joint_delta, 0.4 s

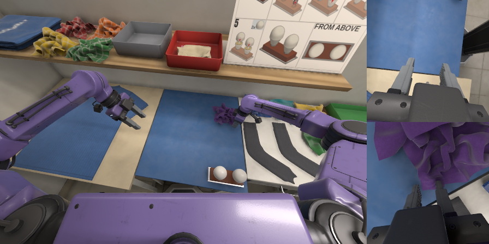R joints 85 54 67 84 -70 -75 -3, 535 -336 22, 1 -1 -100, 83 -56 1, 30. L joints 72 72 114 121 -37 -97 -24, 406 188 254, -10 -49 -87, -98 20 0, 50. Torso joints 751. Base. Head 0 57. Camera 120 0 693, 54 0 -84, 0 -100 0

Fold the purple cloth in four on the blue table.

R490494495491489520494500 B500500500 E501500
